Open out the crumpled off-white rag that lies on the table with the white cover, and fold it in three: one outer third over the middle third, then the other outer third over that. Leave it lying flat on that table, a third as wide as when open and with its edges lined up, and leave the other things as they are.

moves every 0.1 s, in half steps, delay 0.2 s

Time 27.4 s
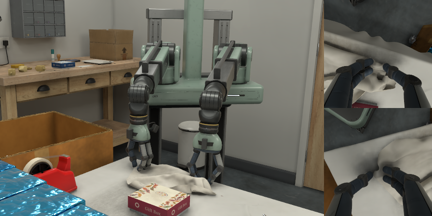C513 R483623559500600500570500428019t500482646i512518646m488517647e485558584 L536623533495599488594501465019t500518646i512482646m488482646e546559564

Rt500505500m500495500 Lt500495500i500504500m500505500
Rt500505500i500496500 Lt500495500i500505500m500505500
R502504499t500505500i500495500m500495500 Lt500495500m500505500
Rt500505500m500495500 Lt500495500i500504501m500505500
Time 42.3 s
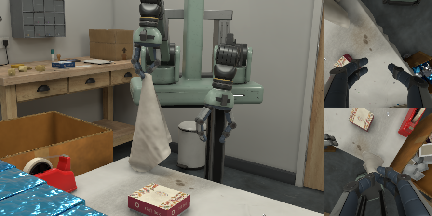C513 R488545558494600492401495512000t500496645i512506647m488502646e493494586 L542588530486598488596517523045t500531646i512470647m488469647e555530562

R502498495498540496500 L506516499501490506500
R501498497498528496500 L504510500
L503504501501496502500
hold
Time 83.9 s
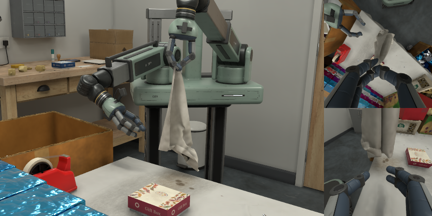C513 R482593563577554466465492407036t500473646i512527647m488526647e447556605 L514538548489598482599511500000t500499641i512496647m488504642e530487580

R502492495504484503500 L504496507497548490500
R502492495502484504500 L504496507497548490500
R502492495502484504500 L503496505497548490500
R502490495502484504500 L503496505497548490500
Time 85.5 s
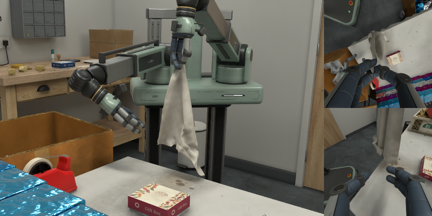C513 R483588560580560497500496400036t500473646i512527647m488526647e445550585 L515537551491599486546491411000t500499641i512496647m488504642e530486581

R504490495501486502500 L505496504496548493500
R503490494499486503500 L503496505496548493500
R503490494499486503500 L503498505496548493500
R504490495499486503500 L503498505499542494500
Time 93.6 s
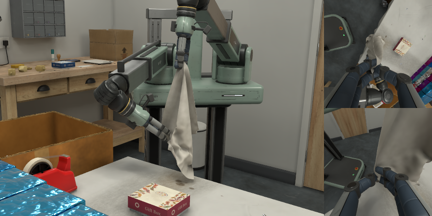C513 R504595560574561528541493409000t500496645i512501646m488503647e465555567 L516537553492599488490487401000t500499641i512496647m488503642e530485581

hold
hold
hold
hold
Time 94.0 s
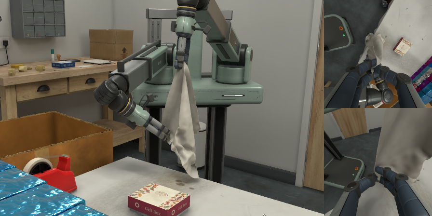C513 R504595560574561528541493409000t500496645i512501646m488503647e465555567 L516537553492599488490487401000t500499641i512496647m488503642e530485581

hold
hold
hold
hold
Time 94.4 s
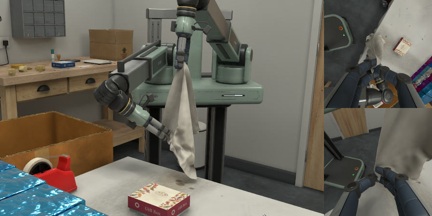C513 R504595560574561528541493409000t500496645i512501646m488503647e465555567 L516537553492599488490487401000t500499641i512496647m488503642e530485581

hold
hold
R489490492497500506500 L497496504499496503500
R474480482493498515500 L495494507498494508500
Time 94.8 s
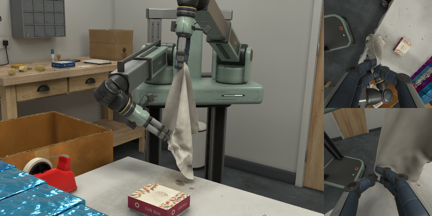C513 R504595560574561528541493409000t500496645i512501646m488503647e465555567 L516537553492599488490487401000t500499641i512496647m488503642e530485581

R453466469488498527500 L489492513496488514500
R439458460485496535500 L486490517495486516500
R429452454482496542500 L485490518493484517500
R426450452480496543500 L482490517493484520500
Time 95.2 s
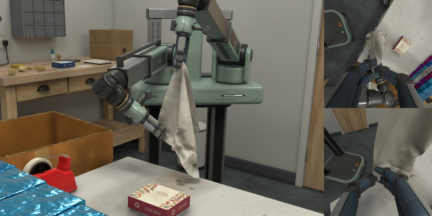C513 R499592557568569526542493410000t500496645i512501646m488503647e465550565 L515536554488598487495486401000t500499641i512496647m488503642e531485583

R426448452478496544500 L483490519493482520500
R424448453479496546500 L481490520494482522500
R424444457479496546500 L479492520493482524500
R426442461479496546500 L478496521492482527500
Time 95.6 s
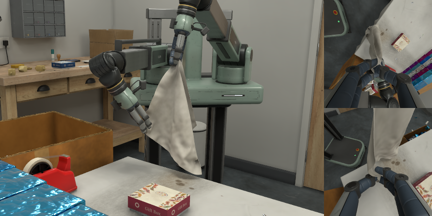C513 R487585549549585519546493411000t500498645i512501646m488502647e463536562 L511535556479596481506482402000t500499641i512496647m488503642e533486588

R426436470478496544500m500473484 L476502522491480530500
R427434476478496544500 L474504523492480532500
R428432480478496544500 L472508524492480532500
R429432482478496544500 L471508525492482532500
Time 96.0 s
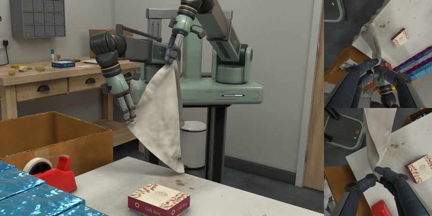C513 R474577542527596509549495413000t500498645i512501646m488502647e464523561 L507534559468591475519480404000t500499641i512496647m488504642e535488595

R430432481478496544500m500473483 L471510525491482534500
R431434483477496545500 L469510526491482534500
R434436488476498543500 L469516526492482536500
R438438495476498543500 L465522528495482537500
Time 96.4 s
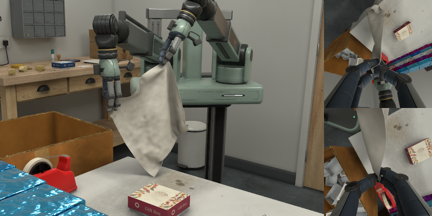C513 R462566539503600498552497415000t500499644i512501647m488503647e466512563 L502536563455583467532480407000t500499641i512496647m488504642e538494604

R443442504476498543500 L463530529497482540500
R447442508476496543500 L462536530498482542500
R449446512476496543500t500528480 L462538530498484542500
R452446513475496541500 L463540529498484542500
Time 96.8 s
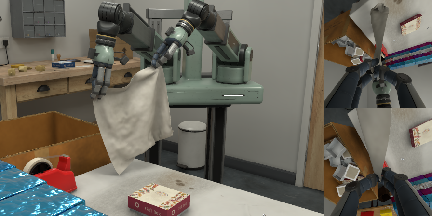C513 R451557538480597485554498416000t500500643i512500646m488503647e468505569 L496540567443571459545486412000t500499641i512496647m488504642e540503612

R457454510478498535500 L469534526500486537500
R467462507481498528500 L475526521500488530500
R480476504488498520500 L484516513i500526484
L492508507500496509500
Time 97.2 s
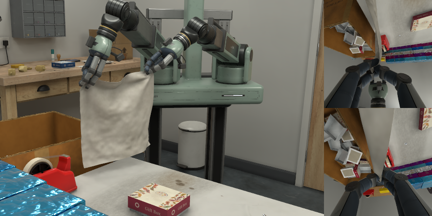C513 R443549539461588472556499417000t500500643i512500646m488503647e472503579 L490545571433557454554496416000t500499641i512496647m488504642e541515621

hold
hold
Rt500526481
hold
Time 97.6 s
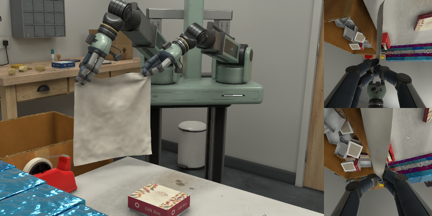C513 R441546540455584469557500418000t500501643i512500646m488503647e473503582 L488547573431554452557499418000t500499641i512496647m488504642e541520624

hold
hold
hold
hold
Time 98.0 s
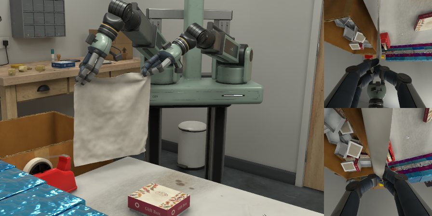C513 R441546540455584469557500418000t500502642i512500646m488502647e473503582 L488547573431554452557499418000t500499641i512496647m488504642e541520624

hold
hold
hold
hold
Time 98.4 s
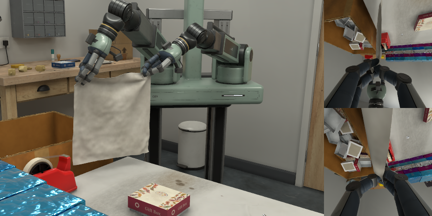C513 R441546540455584469557500418000t500502642i512501646m488502647e473503582 L488547573431554452557499418000t500499641i512496647m488504642e541520624

hold
hold
hold
hold
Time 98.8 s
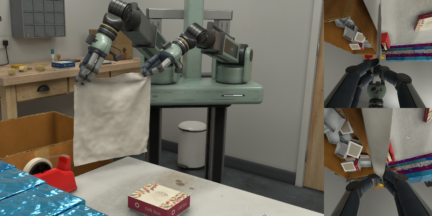C513 R441546540455584469557500418000t500502642i512501646m488502647e473503582 L488547573431554452557499418000t500499641i512496647m488504642e541520624

hold
hold
hold
hold
hold
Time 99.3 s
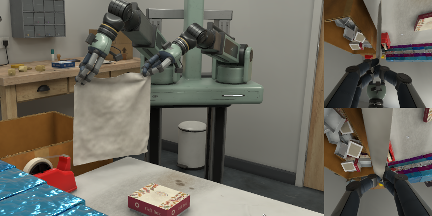C513 R441546540455584469557500418000t500502642i512501646m488502647e473503582 L488547573431554452557499418000t500499641i512496647m488504642e541520624

R497520499 L505520504
R496542497 L507542505
R503562485 L517562493
R515568469 L526568477
R528566455 L534566458
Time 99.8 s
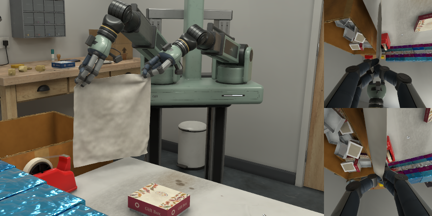C513 R441549539455584469557500418000t500502642i512501646m488502647e473505582 L488549573430554452557499418000t500499641i512496647m488504642e542522624

R536562446 L540564448
R540560444 L542560443
R543558442 L543560442
R542560443 L543560442
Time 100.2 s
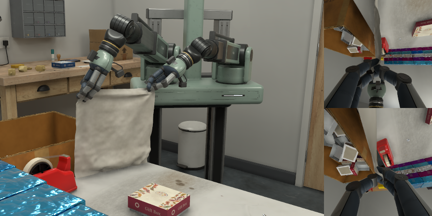C513 R443560534455584469557500418000t500502642i512501646m488502647e475514577 L493560568430553452557499418000t500499641i512495647m488504642e545530620

R543560442499500498500 L542560443
R542560443 L542560443
R543560442 L542560443
R543558442 L542560443
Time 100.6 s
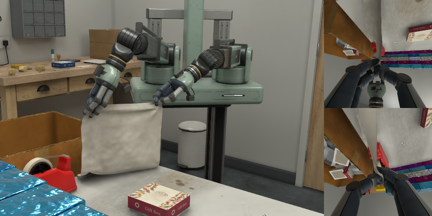C513 R450570524455584469556500417000t500502642i512501646m488502647e481522568 L499570559430553452556500417000t500499641i512495647m488504642e550538612

R542560443 L543560442
R542560443 L542560443
R540560444 L542560443
R540560444497500499500 L540562444
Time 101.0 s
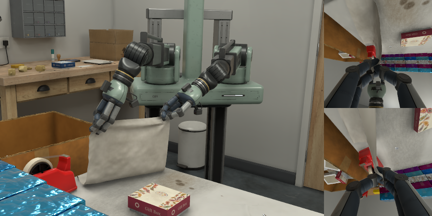C513 R457579515456584469556499417000t500502642i512501646m488502647e486530559 L506580549430553452556500417000t500499641i512495647m488504642e555546603

R541562446494498501500 L542562443
R541562446488496500500 L540562444
R540562448484496500500 L541560446
R539558451482496501500 L538558449
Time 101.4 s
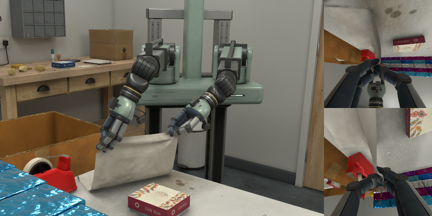C513 R463589506455584468556498417000t500502642i512501646m488502647e491539550 L512590540430553452556500417000t500499641i512495647m488504642e559554594

R533550457484496500500 L535550456
R523534471488496500500 L524536469
R512516484
hold
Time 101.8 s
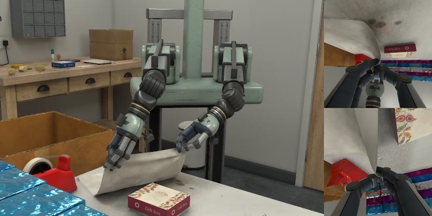C513 R469599497456580460558492419000t500502642i512501647m488502647e496549547 L518600532430553452556500417000t500499641i512495647m488504642e564563585

hold
hold
hold
hold
hold
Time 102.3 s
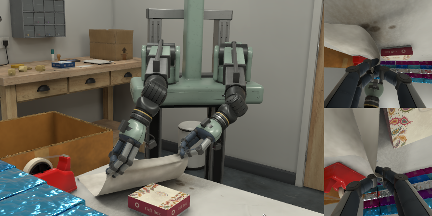C513 R471602495457579457559489420000t500502642i512501647m488502647e497551546 L520602529430554452557499418000t500499641i512495647m488504642e565565583

hold
hold
hold
hold
hold
hold
hold
hold
hold
hold
hold
hold
hold
Rt500524482
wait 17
R492508514501502497500 L492506514501500497500
R481516528499504494500 L483516527502498495500
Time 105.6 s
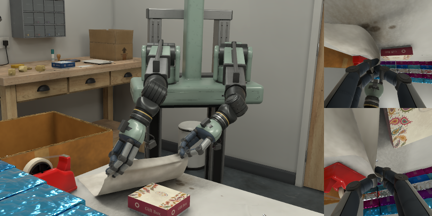C513 R471602495457579457559489420000t500503642i512501647m488502647e497551546 L520602529430554452557499418000t500499641i512495647m488504642e565565583

R471526543496504489500 L474524539501496490500
R467530548494504485500 L470528546502496487500
R466532550490502482500 L469530547502496487500
R469532547487502480500 L471530543501496486500
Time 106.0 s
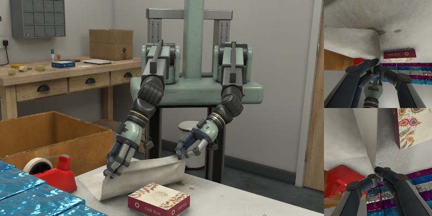C513 R468605499459581457557486419000t500503642i512501646m488502647e494553549 L517605533433556452557498418000t500499641i512495647m488504642e563565586

R469532547483500482500 L472530540500496487500
R471530543481500483500 L474530539499496485500
R472530540480500484500 L475532537497496486500
R475532539480500484500 L476532536497496486500
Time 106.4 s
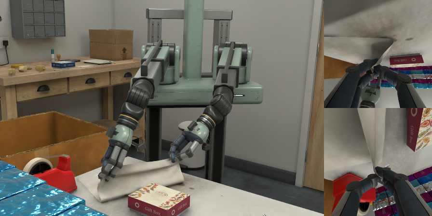C513 R463610507467581452555475420000t500503642i512501647m488502647e486557560 L513610540438561450559494419000t500499641i512496647m488504642e556567593

R475534537481500486500 L477532533495496487500
R479532532482500487500 L481530531495496487500
R484522525 L486522521
hold
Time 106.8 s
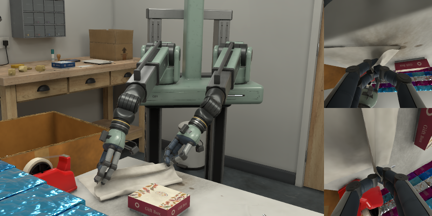C513 R459616513474578443552462424000t500503642i512501647m488502647e479563571 L509616546444565448560488421000t500499641i512496647m488504642e550569600

hold
R500500500
L501498502
hold
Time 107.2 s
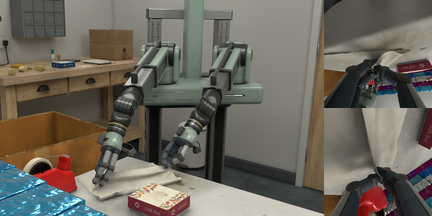C513 R457618515476576440551457425000t500503642i512501647m488502647e477566576 L507618548447566447560485422000t500499641i512496647m488504642e547571603

hold
R496504509 L494504510
R491508516 L490508515
R489508517 L489510517
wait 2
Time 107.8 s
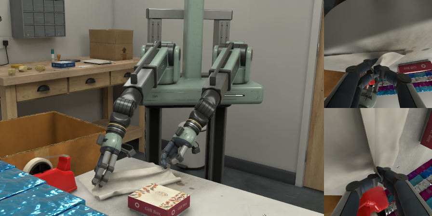C513 R456619516476576440551457425000t500503642i512501647m488502647e476567576 L506619549447566447560485422000t500499641i512496647m488504642e547572604

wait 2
Ri500475484 Li500525484
Rt500513490i500485490m500484489 Lt500488492i500515490m500506496
Rt500491500i500506498m500505497 Lt500509501i500496497m500487502
Rt500477503i500520500m500516499 Lt500525504i500482499m500480503
Rt500473505i500524501m500520500 Lt500528505i500479500m500478503
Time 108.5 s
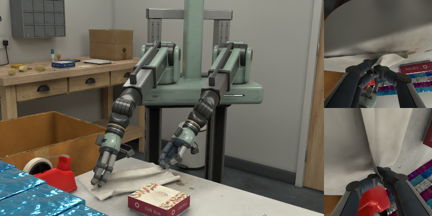C513 R456619517476576440551457425000t500503642i512501647m488502647e475567578 L506620550447566447560485422000t500499641i512496647m488503643e546572605

Rt500466507i500526502m500526502 Lt500530505i500480501m500478504
Rt500481503i500514500m500516501 Lt500511502i500491501
Rt500495500i500504500m500506500 Lt500502501i500498501m500494501
Rt500503500i500498500m500499500 Lt500497500i500502500
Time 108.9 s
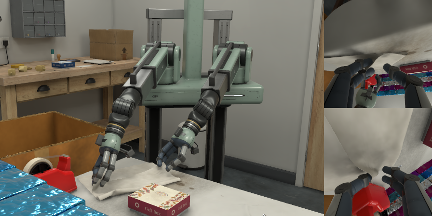C513 R456619517476576440551457425025t500478645i512521646m488519646e475567578 L506620550447566447560485422027t500524645i512477646m488482646e546572605

Li500502500
hold
Lt500499500
hold
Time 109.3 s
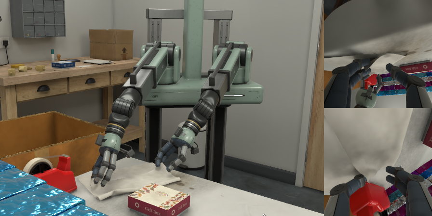C513 R456619517476576440551457425034t500474645i512525646m488525646e475567578 L506620550447566447560485422033t500526646i512475646m488477646e546572605

hold
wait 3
R497496504503498501500 L499494503506496503500
R494494506507496501500 L495492507515490506500
R490488510513494502500 L492488511524482510500
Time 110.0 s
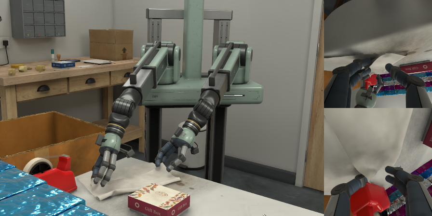C513 R456619517476576440551457425032t500475645i512524646m488524646e475567578 L506620550447566447560485422032t500525645i512476646m488477647e546572605

R486486512517492502500 L488484516533474514500
R484480516521490500500 L486480519545460519500
R481480520525490500500 L482478521555446522500
R482480521526492497500 L482480521560434522500
